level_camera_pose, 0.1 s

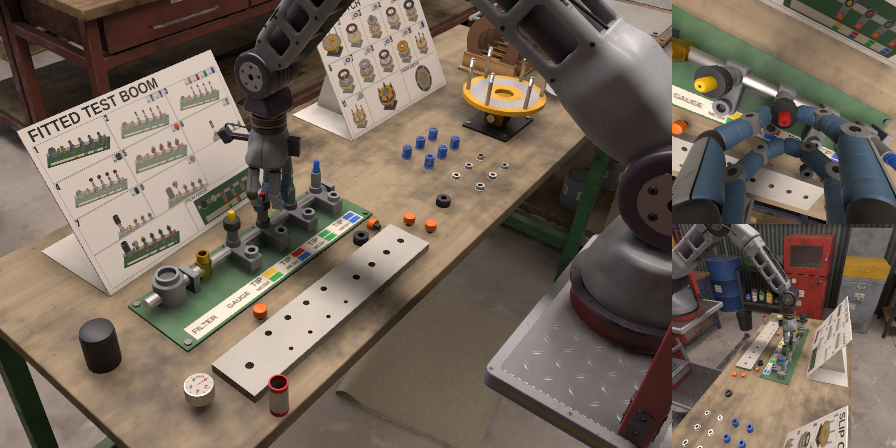R -92 678 951, 0 100 0, 21 0 98, 22, tips 19 -18 146, 18 19 146, -18 5 141, -18 -5 141. Base. Camera 1576, 2 61 79, 100 -3 0
R477670488500600500521500598022t500500500i500500500m500500500r500500500 B500500500

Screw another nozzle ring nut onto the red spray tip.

R476670486500600500566500575007t500532482i500454471m500471480r500529480
